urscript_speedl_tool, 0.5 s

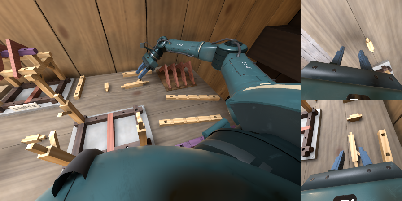R -70 344 522, -67 71 -23, -33 0 95, 44. L -531 308 80, 0 100 0, 50 0 87, 44. Base. Head -30 48. Camera 428, 0 74 67, 100 0 0

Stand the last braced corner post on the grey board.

speedl(in_tool([-0.016, 0.002, 0.047, 0.00, 0.00, 0.00]), a=5) # right
rq_move(153) # right
speedl(in_tool([-0.001, 0.000, -0.001, 0.00, 0.00, 0.00]), a=5) # left
rq_move(153) # left
set_base([0.000, 0.000, 0.000])
set_head([0.00, 0.00])
